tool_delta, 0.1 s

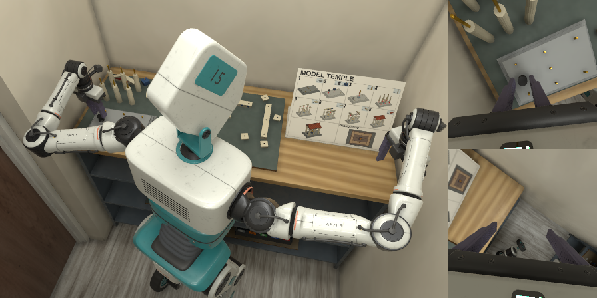R 548 911 606, 9 100 2, 26 0 -97, 128. L -512 1092 1027, 4 99 10, 90 0 -44, 36. Base. Camera 2030, 1 79 61, 100 -2 0

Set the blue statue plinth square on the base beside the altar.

R500500500 L524500458500500503500 B500500500
